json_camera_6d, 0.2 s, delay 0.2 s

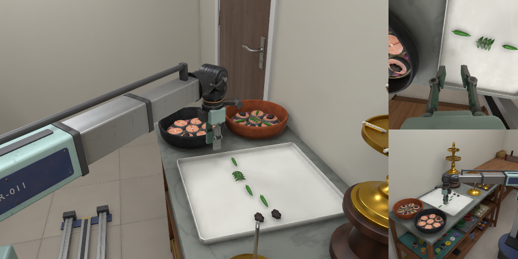R 63 42 1057, 3 87 49, 46 42 -78, 34. Base. Camera 647, -3 -87 -48
{"arm": {"position": [0.063, 0.042, 1.057], "rotation": [0.889, -0.248, 0.385, 0.457, 0.419, -0.784], "gripper": 0.034}, "base": [0.000, 0.000, 0.000]}

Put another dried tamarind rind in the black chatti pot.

{"arm": {"position": [0.124, 0.101, 0.979], "rotation": [0.979, 0.064, -0.192, -0.199, 0.483, -0.853], "gripper": 0.034}, "base": [0.000, 0.000, 0.000]}
